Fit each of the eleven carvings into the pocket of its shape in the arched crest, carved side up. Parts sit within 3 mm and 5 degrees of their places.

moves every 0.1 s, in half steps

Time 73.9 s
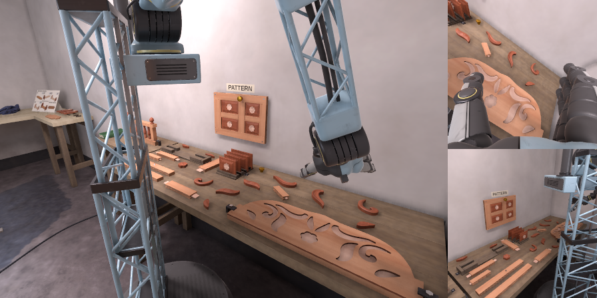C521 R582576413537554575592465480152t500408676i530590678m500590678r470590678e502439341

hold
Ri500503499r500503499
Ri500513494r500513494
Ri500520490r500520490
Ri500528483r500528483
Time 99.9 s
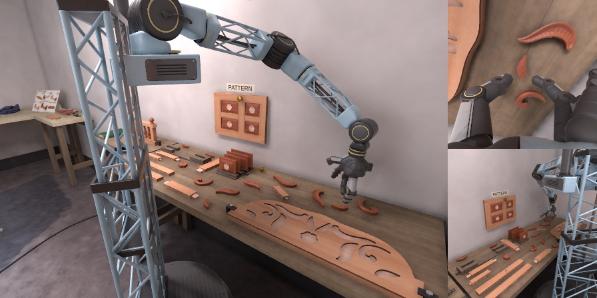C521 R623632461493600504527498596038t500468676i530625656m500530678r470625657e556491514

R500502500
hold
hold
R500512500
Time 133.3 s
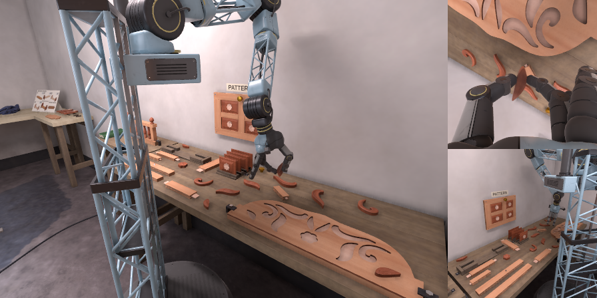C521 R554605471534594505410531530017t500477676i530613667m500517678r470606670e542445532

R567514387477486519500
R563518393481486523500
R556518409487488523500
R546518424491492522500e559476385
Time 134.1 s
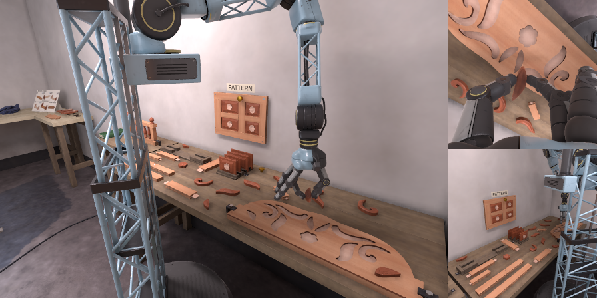C521 R574614435505600493401506510017t500477676i530613667m500517678r470606670e565440490

R519524469501496512500
R518526467501496512500e521514429
R515550475500496508500
R506578490500498506500
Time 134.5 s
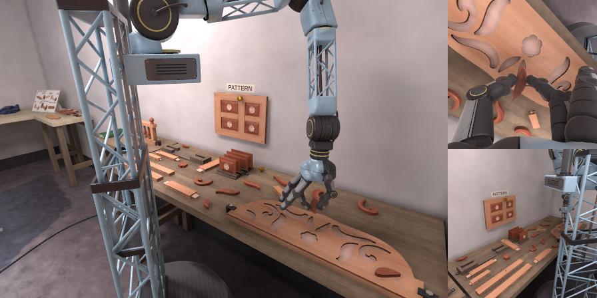C521 R577623429498600493400498507017t500477676i530613667m500517678r470606670e570444476

R502574500
R502552500
R500526498
hold
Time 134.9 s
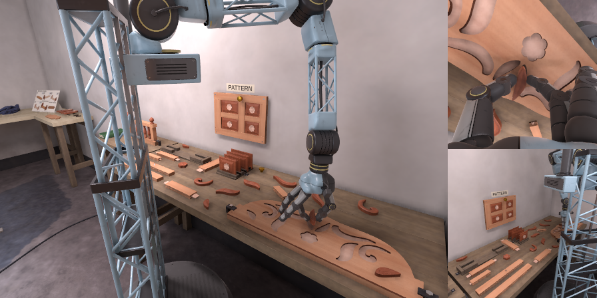C521 R577633429497600493400497507017t500477676i530613667m500517678r470606670e572456474

R500500502
hold
R498500500
R496504502500502500500
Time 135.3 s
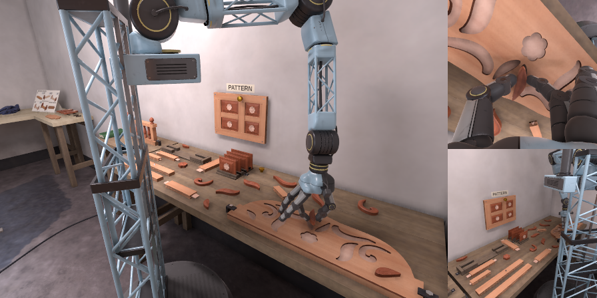C521 R577633429497600493400498508017t500477676i530613667m500517678r470606670e572456475

R494510504500506500500
R496516504
R498518502
R500514500
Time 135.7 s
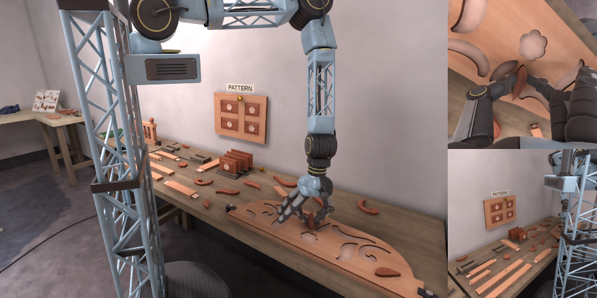C521 R577637430497600493401497510017t500477676i530613667m500517678r470606670e572459474

R500510500
R500508500
R500506500
hold
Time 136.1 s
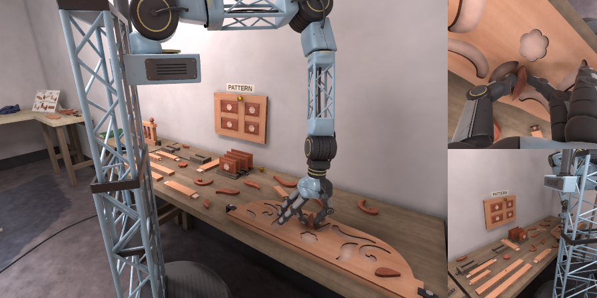C521 R577638430497600494401498510017t500477676i530613667m500517678r470606670e572461474

R500502500
hold
hold
Rt500502500m500496499
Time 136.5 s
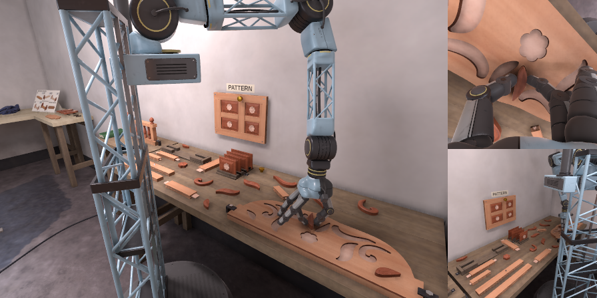C521 R577638430497600494401498510017t500477675i530613667m500518679r470606670e572461474

Rt500501500i500501500m500499500
Rt500499500i500501500m500501500
hold
Rt500498500m500501500
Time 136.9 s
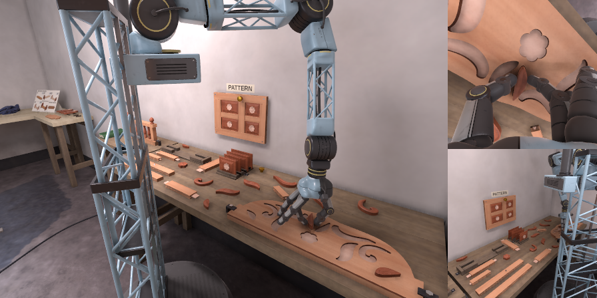C521 R577638430497600494401498510019t500477675i530613667m500519679r470606670e572461474

Rt500498500i500499501m500501500
Rt500494500m500505500
Rt500494500
Rt500493501m500505500
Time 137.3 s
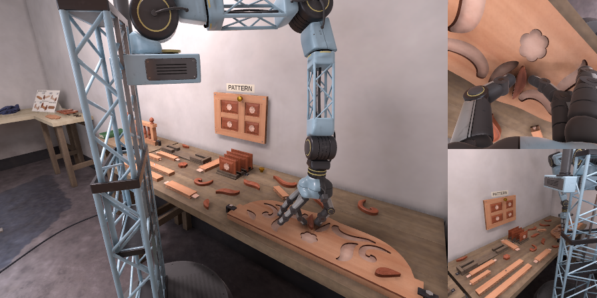C521 R577638430497600494401498510026t500473675i530613667m500522679r470606670e572461474

Rm500504500
hold
Rm500499500
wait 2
R500482500t500492501i500505496m500505500r500508495
